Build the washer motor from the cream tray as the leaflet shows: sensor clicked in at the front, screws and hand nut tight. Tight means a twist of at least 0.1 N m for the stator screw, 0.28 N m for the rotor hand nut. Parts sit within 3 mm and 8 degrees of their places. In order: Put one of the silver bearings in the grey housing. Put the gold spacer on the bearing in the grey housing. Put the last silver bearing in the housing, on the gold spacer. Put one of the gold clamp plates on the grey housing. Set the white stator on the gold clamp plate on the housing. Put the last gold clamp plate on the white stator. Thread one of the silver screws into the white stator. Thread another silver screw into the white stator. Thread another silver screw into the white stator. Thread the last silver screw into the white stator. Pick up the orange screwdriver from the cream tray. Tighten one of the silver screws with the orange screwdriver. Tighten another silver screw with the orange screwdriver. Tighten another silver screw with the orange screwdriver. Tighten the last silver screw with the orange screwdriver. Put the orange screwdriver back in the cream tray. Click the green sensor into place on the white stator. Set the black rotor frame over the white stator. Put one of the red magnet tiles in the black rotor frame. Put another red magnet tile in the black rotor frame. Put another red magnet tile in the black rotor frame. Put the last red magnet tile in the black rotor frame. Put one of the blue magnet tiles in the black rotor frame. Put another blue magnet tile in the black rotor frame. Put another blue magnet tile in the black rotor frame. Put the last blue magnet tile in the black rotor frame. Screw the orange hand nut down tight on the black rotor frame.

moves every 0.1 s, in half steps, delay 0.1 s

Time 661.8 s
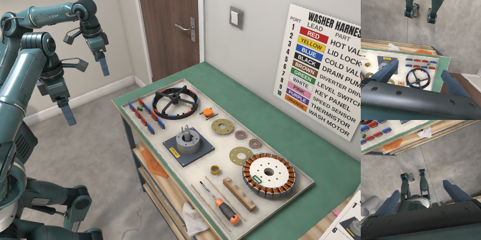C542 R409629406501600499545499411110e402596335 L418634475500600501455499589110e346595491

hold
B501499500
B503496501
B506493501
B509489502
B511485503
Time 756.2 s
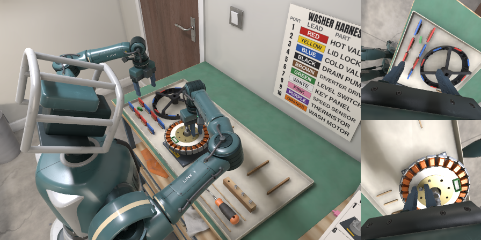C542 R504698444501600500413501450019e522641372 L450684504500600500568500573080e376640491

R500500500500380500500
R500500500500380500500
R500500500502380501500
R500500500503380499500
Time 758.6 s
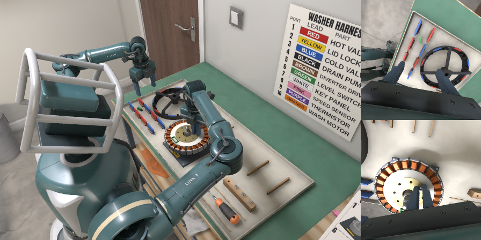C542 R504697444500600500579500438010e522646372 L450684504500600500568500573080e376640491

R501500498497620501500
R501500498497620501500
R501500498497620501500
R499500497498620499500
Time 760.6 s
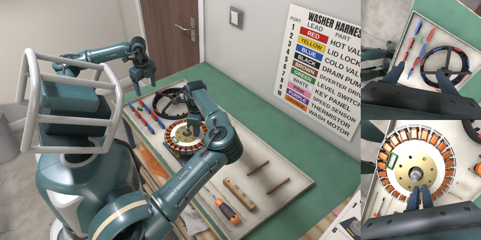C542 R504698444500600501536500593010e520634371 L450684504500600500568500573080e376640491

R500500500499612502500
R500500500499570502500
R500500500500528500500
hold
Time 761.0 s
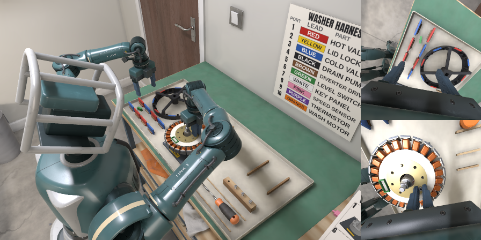C542 R504698444500600501585500553010e518631372 L450684504500600500568500573080e376640491

R502500501500500500500
hold
hold
R502500501500500500511
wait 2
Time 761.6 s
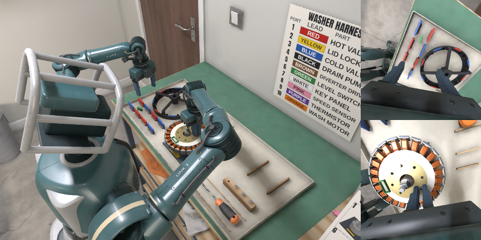C542 R504698444500600501585500552010e518630372 L450684504500600500568500573080e376640491

hold
hold
hold
R499482497500496500500
R503466493500490500500
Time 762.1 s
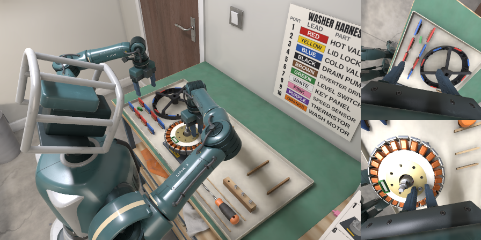C542 R505698444500600501585500552021e518630372 L450684504500600500568500573080e376640491

R513466475500466500503
R525480456500440500500
R535490439500418500500
R542496427500402500500
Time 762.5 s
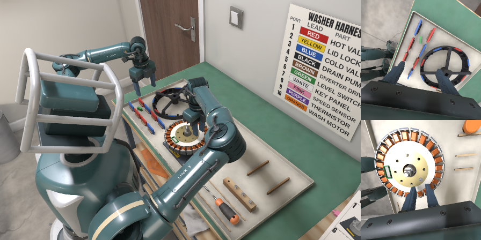C542 R507692439500600501570500571024e521628366 L450684504500600500568500573080e376640491

R544500421500394500500
R544500421500394500500
R543500420500394500500
R542500422500392500500
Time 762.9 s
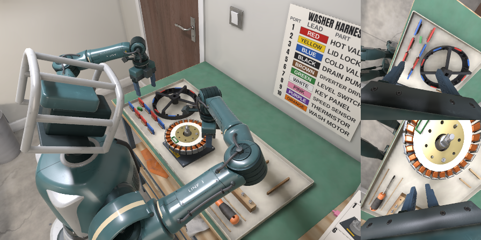C542 R516691423500600500503500600024e531630350 L450684504500600500568500573080e376640491

R544500421501392498500
R544500423501394498500e519512419
R544500423500394500500e513512423
R543502425500396500500
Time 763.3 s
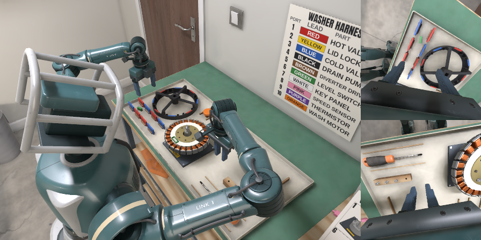C542 R525691406500600500431500573024e537634332 L450684504500600500568500573080e376640491

R539508429500404500500
R531518442501420498500
R523538460501444498500
R514552478498468499500
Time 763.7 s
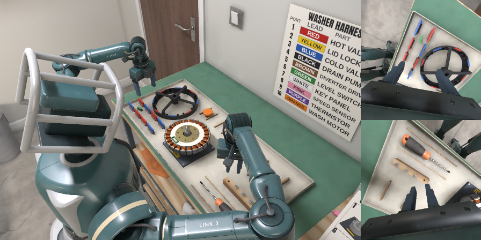C542 R533693392500600500401500512024e539639317 L450684504500600500568500573080e376640491

R505550489497486501500
R502536496500496500500
R500516500
R500504500500500500500
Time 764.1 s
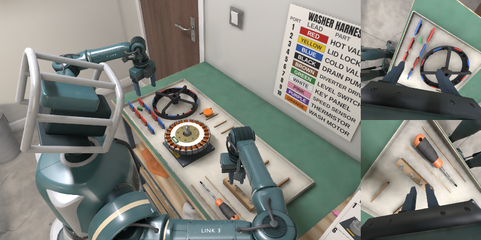C542 R535703388500600500400500497024e539644314 L450684504500600500568500573080e376640491

hold
hold
R500516500
R502530501
R499532502
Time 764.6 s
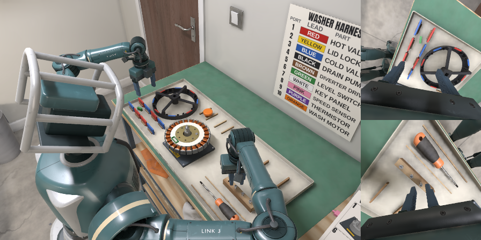C542 R535704388500600500400500497024e539644314 L450684504500600500568500573080e376640491

R499524502e501506503
R500514500e500498500
hold
hold
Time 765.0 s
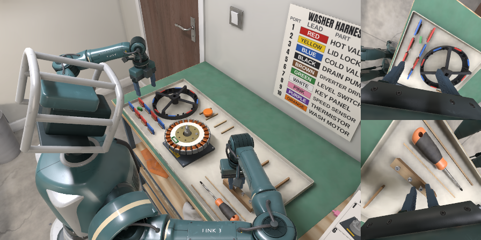C542 R535710389500600500400500497024e540646315 L450684504500600500568500573080e376640491

R500500500500502500476
hold
R500500500500500500500
hold
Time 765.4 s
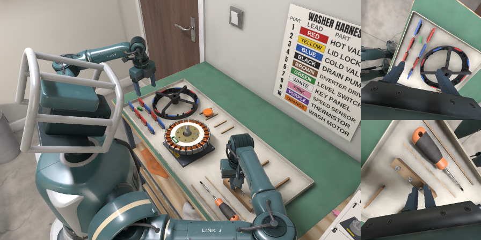C542 R535710389500600500400500498011e540646315 L450684504500600500568500573080e376640491

hold
hold
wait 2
R500480500
R500458500500498500500
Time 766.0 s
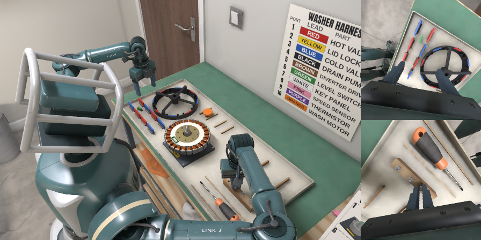C542 R535709389500600500400500497010e540646315 L450684504500600500568500573080e376640491

R496426505500494500500
R491404511500484500500
R478392527500458500500
R462400543500432500500
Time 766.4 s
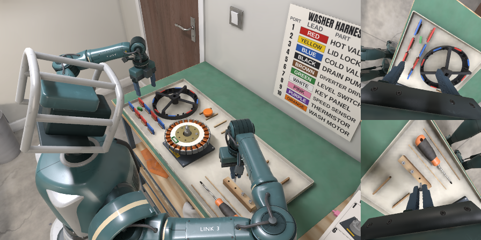C542 R534692390500600500401500488010e539640315 L450684504500600500568500573080e376640491

R452434556500412500500e493466562
R445468563500398500500
R442488569501392498500
R442498571503390499500
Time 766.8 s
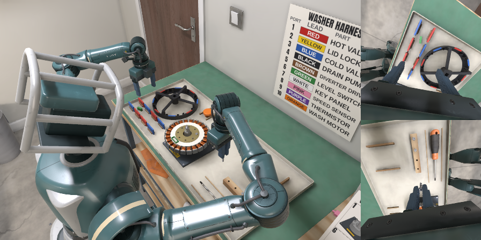C542 R523680403500600500430500429010e537633328 L450684504500600500568500573080e376640491

R442502569502392501500
R441502566500392500500
R442500569502392501500e475502579
R442500569502390501500
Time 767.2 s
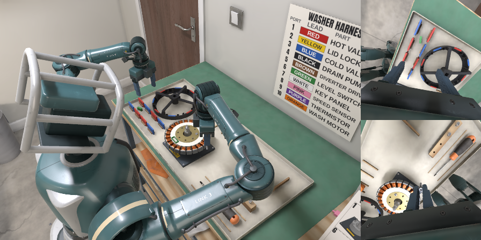C542 R511680417500600500503500400010e535635345 L450684504500600500568500573080e376640491

R442500569503390499500
R441502568503390499500
R443500567503392499500
R443500567502394501500
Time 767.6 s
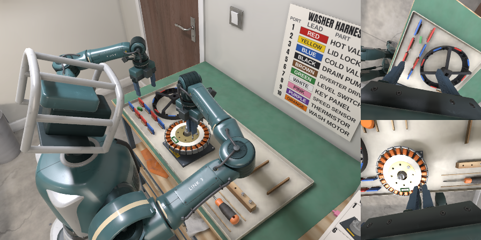C542 R499680432500600500574500433010e528637362 L450684504500600500568500573080e376640491

R448500561500402500500
R455502555501414498500
R464510543503430499500
R473518532502448501500
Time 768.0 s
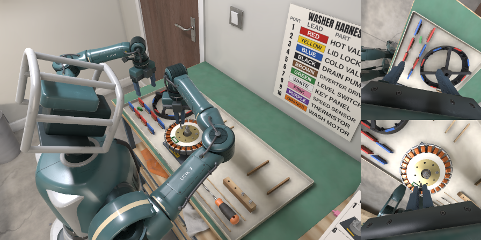C542 R488680445500600499600500495010e517638376 L450684504500600500568500573080e376640491

R486524518502470501500
R495526507500488500500
R497518501
hold
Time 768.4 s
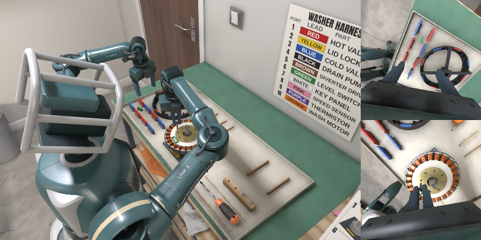C542 R485685448500600500599500514010e514641380 L450684504500600500568500573080e376640491

R500500500
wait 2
R502504501
R502508501
R504510502
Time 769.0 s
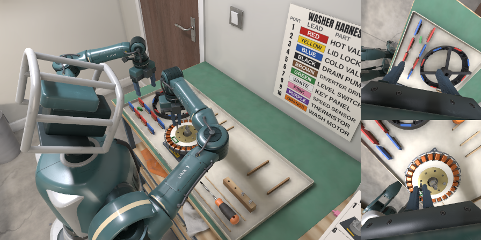C542 R485686448500600500599500514010e514641380 L450684504500600500568500573080e376640491

R502510501
R502510501
R500510500
R500506500
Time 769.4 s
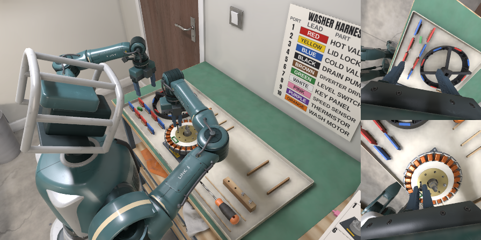C542 R486688448500600500599500514010e514643380 L450684504500600500568500573080e376640491

R500504500
R500504500
R500506500
R500506500
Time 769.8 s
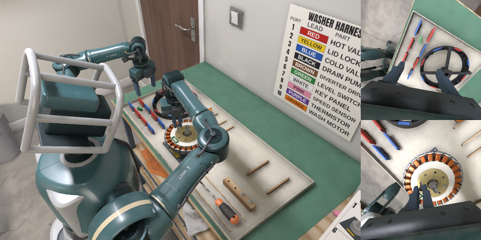C542 R486689448500600500599500514010e514643380 L450684504500600500568500573080e376640491

R500506500
R500506500
R500508500
R500510500
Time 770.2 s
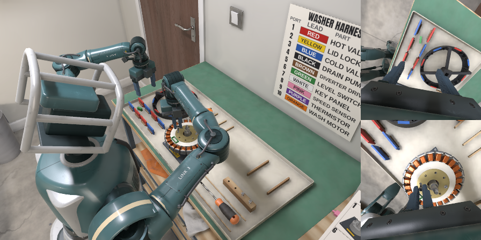C542 R486690448500600500599500514010e514644380 L450684504500600500568500573080e376640491

R500512500
R500512500
R500510500
R500510500
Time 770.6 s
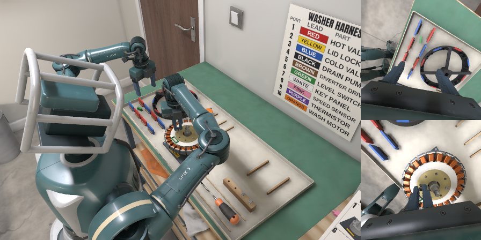C542 R486693448500600500599500514010e515645380 L450684504500600500568500573080e376640491

R500510500
R500510500
R500508500
R500506500
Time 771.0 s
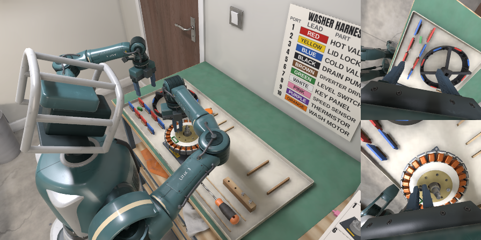C542 R486695448500600500599500514010e515646380 L450684504500600500568500573080e376640491

R500504500
R500506500
R500506500
R500506500
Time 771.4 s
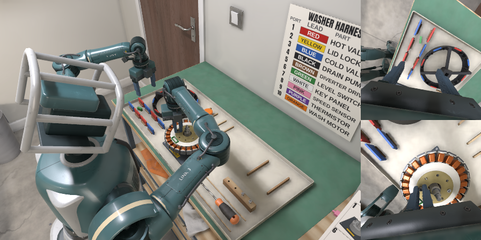C542 R486696449500600500599500514010e515647380 L450684504500600500568500573080e376640491

R500504500
R503506499
hold
R500500500
